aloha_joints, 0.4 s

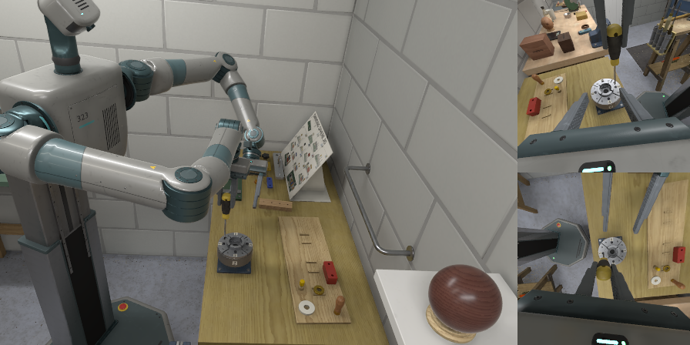R joints 85 -5 -93 99 -96 88 6, 450 171 268, 0 1 -100, 99 14 0, 31. L joints 75 77 -110 115 -46 28 -83, 469 278 198, 17 -77 -61, -98 -22 0, 75. Torso joints 917. Camera 842 -751 1043, -25 80 -54, 93 35 8
[1.306, 1.341, -1.927, 2.005, -0.796, 0.495, -1.457, 0.58, 1.482, -0.088, -1.621, 1.724, -1.675, 1.534, 0.105, 0.24, 0.917]

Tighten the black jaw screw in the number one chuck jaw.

[1.302, 1.338, -1.925, 1.999, -0.792, 0.496, -1.461, 0.58, 1.522, -0.069, -1.629, 1.689, -1.630, 1.519, -0.903, 0.17, 0.917]
